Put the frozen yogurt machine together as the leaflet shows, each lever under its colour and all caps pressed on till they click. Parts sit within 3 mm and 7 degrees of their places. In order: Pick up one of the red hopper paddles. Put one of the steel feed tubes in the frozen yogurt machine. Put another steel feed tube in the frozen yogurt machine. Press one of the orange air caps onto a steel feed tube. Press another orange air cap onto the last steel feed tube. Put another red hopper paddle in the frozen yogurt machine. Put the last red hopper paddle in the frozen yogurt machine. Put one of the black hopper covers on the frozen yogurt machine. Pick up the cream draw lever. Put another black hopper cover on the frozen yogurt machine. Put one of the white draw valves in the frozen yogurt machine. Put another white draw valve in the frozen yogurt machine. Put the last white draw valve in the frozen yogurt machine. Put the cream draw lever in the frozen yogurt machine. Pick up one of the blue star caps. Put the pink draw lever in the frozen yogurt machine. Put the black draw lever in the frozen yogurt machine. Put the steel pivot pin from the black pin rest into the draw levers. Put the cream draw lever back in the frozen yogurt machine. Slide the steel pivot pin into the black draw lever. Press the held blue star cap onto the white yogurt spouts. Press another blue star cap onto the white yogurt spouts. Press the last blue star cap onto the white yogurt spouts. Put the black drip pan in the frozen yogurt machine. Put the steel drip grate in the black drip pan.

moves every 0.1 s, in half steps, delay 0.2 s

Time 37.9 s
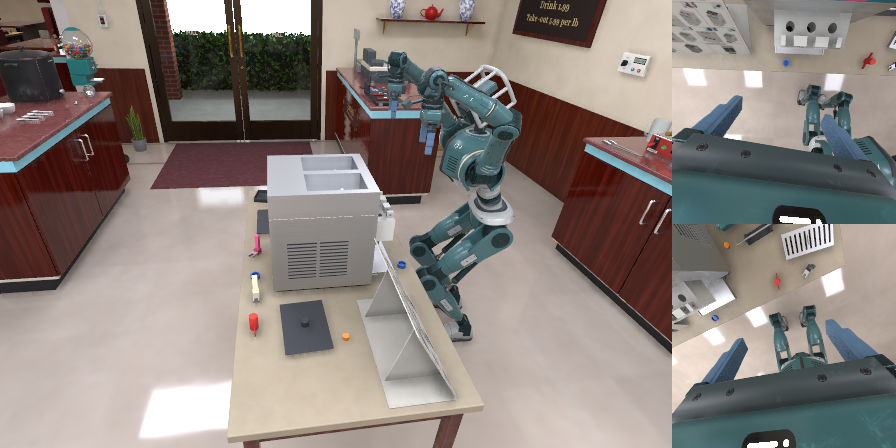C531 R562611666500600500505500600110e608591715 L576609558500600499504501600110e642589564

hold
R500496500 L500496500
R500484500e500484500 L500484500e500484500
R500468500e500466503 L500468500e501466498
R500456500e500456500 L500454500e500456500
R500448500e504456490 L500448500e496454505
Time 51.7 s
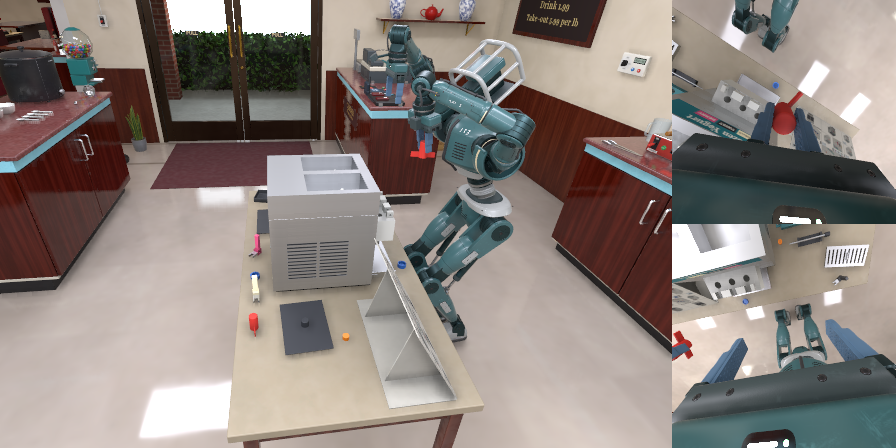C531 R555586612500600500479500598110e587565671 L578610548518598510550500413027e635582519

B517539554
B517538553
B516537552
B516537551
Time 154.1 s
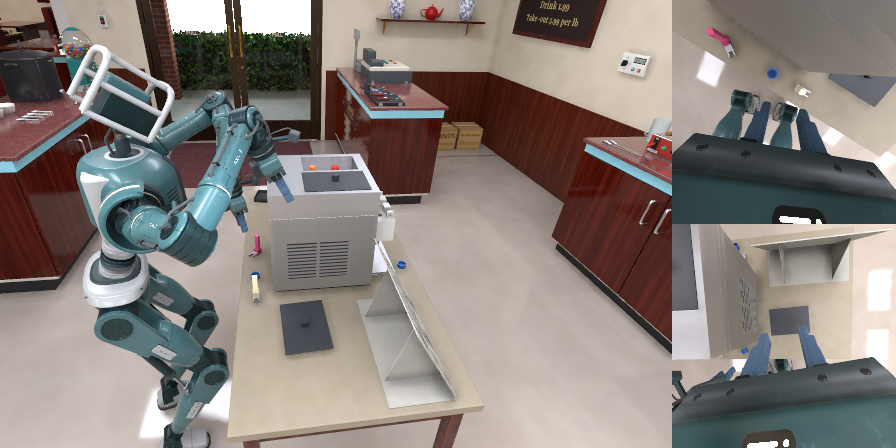C531 R472613471540591514532500405039e433601400 L426677519514599508546500411037e403592582

L523604467500498497500e536562444
L533588481e526560461
L533568492e519560484
L528546498e513554500
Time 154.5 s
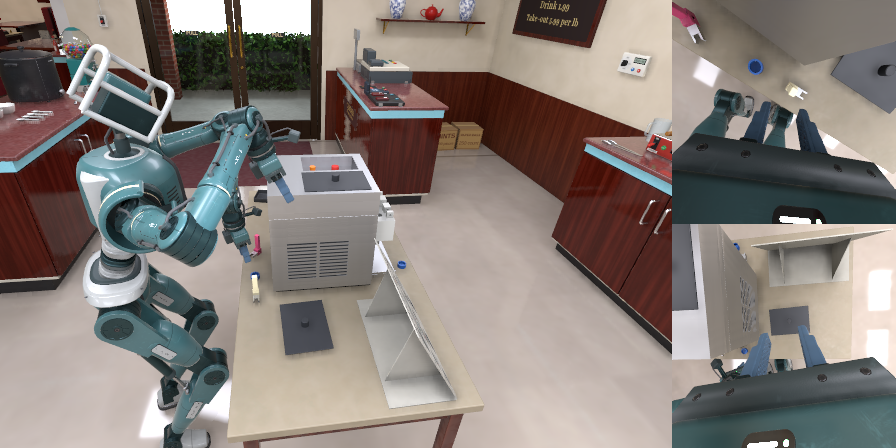C531 R472613471539591514532500405039e433601400 L430699512515599509548500412037e411604569

L521528503e506536508
L512512505e502516507
Le500504503
L500500500
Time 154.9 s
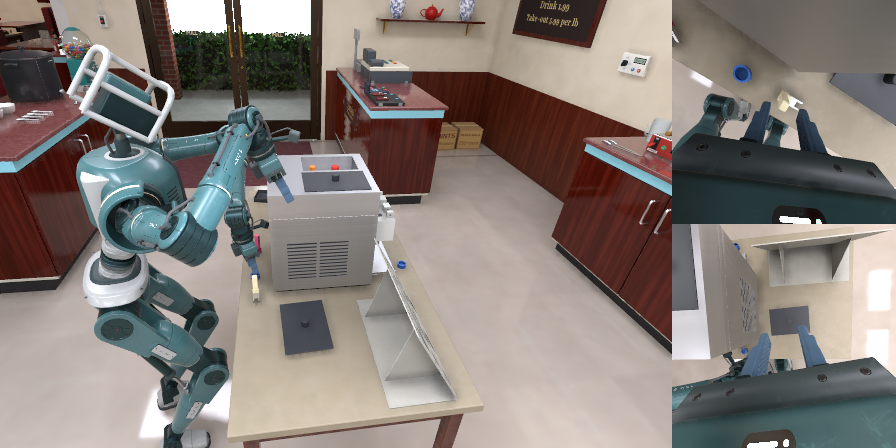C531 R472613471540591514532500405039e433601400 L435706511515599508548500412037e413613570

hold
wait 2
L503506500500508500500
L503512500500516500500
L503522500500526500500
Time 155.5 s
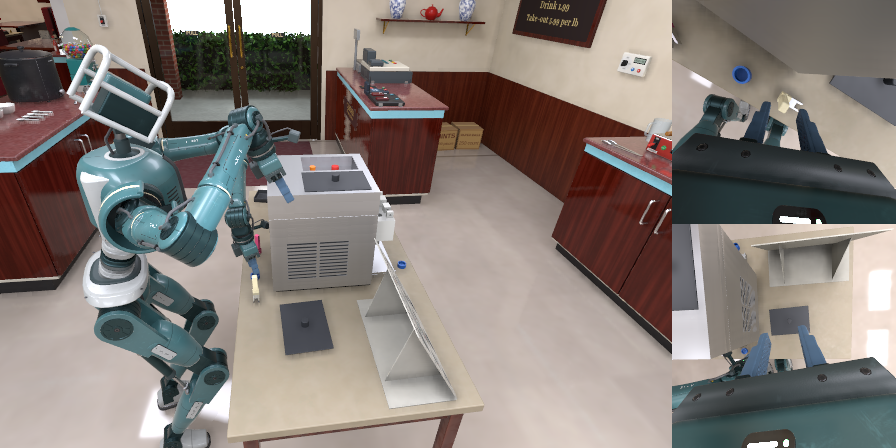C531 R472613471540591514532500405039e433601400 L435706511515598508548500412037e413613570

L503530500500536500500e502528510
L503530500502534501500e503542515
L501528498502526501500
L501532498500514500500
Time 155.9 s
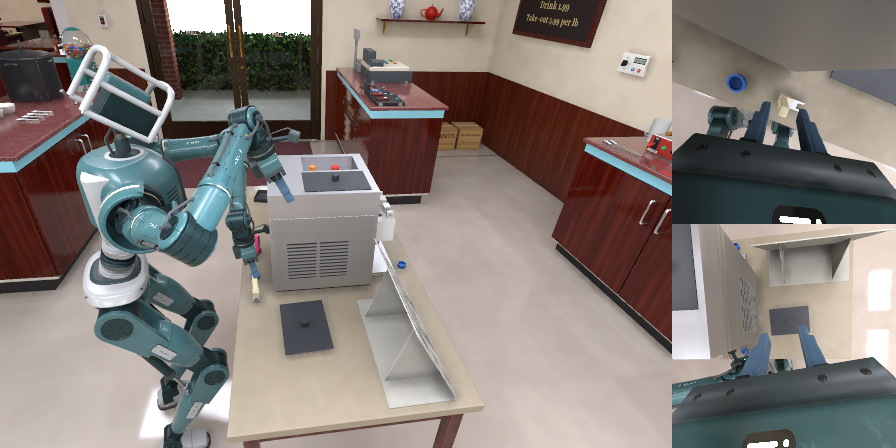C531 R472613471540591514532500405039e433601400 L436711511517598505527500404037e413619572

L500536500e502538504
L497538500e499546507
L499536502e499542502
L502532501e497536503
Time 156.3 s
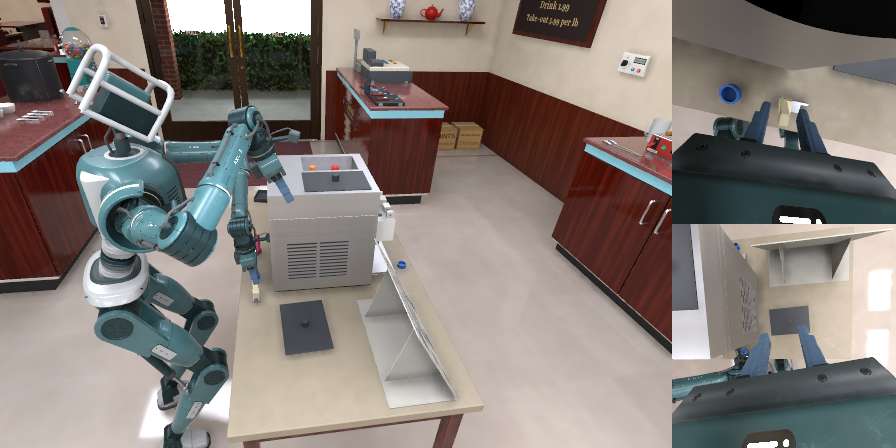C531 R472613471540591514532500405039e433601400 L436719511517599503518500402037e413627572

L500526500500500500463e497528503
L497516500e499516502
L500504500e499506502
hold
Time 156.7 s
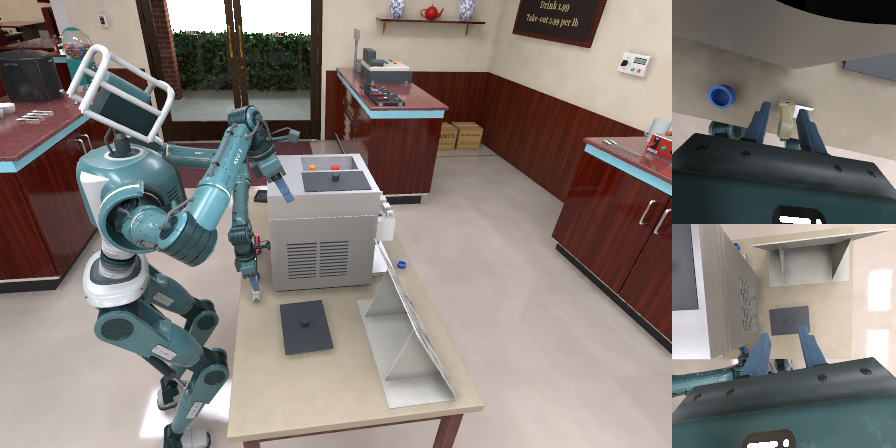C531 R472613471539591514532500405039e433601400 L436725511517599503518500402032e413633573

hold
hold
hold
hold
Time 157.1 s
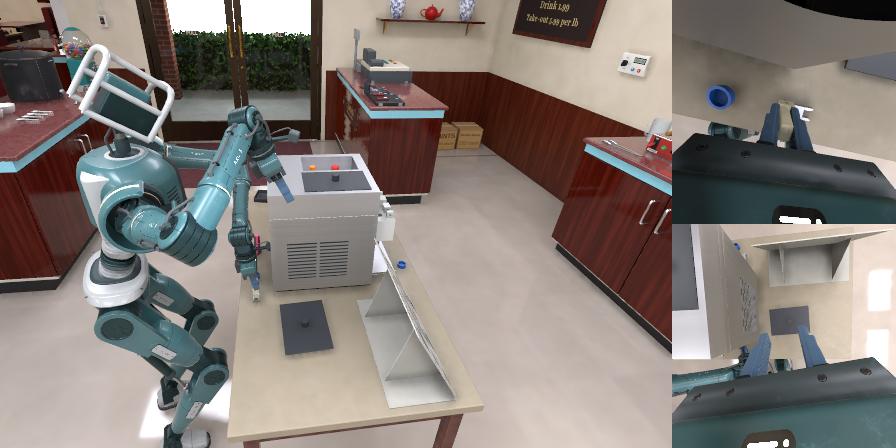C531 R472613471540591514532500405039e433601400 L436725511517599503518500402014e413633573

R502514501499496502500 L500484500
R504532501496492502500 L498464506
R507560504493484502500 L492440528
R509584505492476503509 L481422550
R509602505488464505500 L475410566e476426574
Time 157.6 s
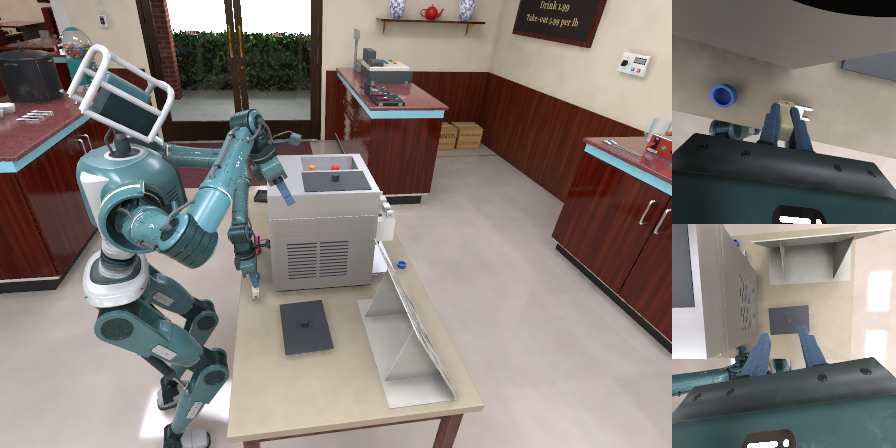C531 R473618471538591514536499407039e433604399 L435720512517599503518500402014e412628577

R510614506485456508500 L473402574e465420578
R510618506485452508500 L471400576e452424583
R509616505485448508500 L472402579e441428584
R509614505487446509500 L472404579
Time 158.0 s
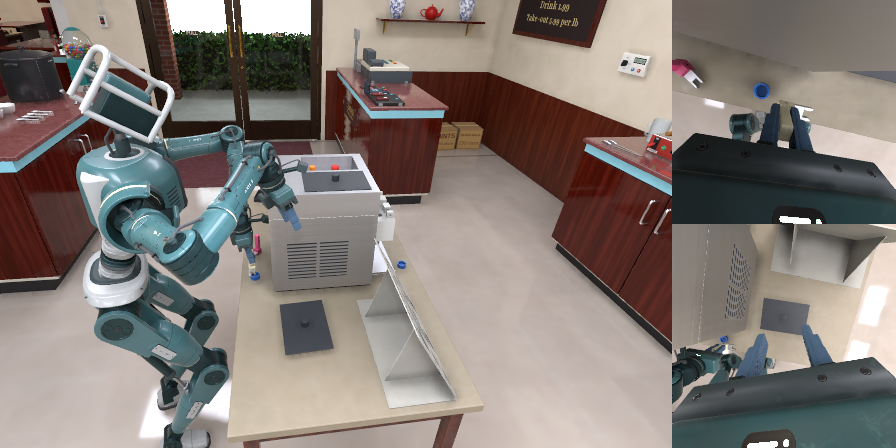C531 R475641473530594514561493421048e434612397 L430699527518598503518500402014e404612594

R509612505488444508500 L470402577
R509612505489442509500e513518509 L470402580
R507612504492444509500e517518514 L470402580499500502500
R509614505493444508500e520518517 L470404580
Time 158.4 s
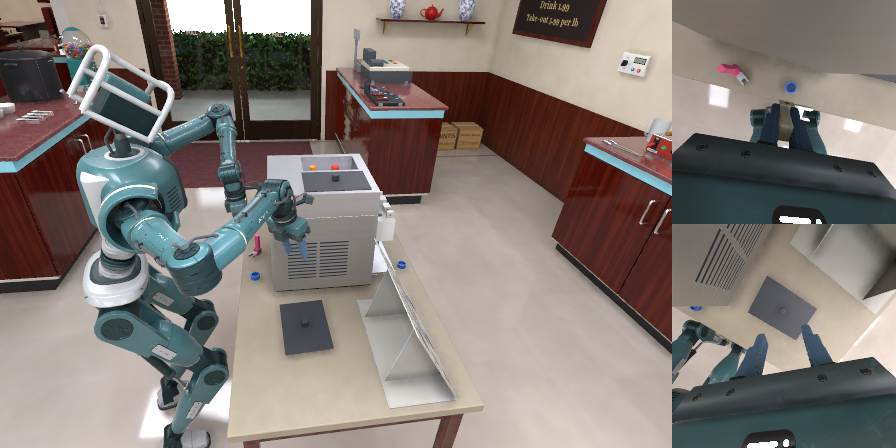C531 R477667474517597514588491454048e436617398 L423678544518598504518500402014e387599612

R509616505493446508500 L470404580
R509612505496450507500 L470402580
R509606505499456507500 L470404580
R507592504500466506500 L470404580e407492528
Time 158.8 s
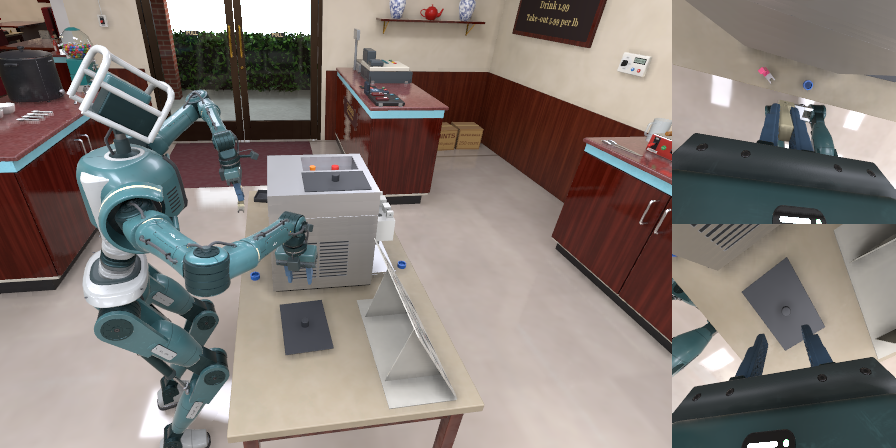C531 R479692475505599514600496494048e442622403 L417657562518598503518500402014e364595624

R506574502500476503500 L471402583
R504550501500486500500 L471402583
R504532501500492500500 L472404581499500502500
R503514500500496500500 L472404581
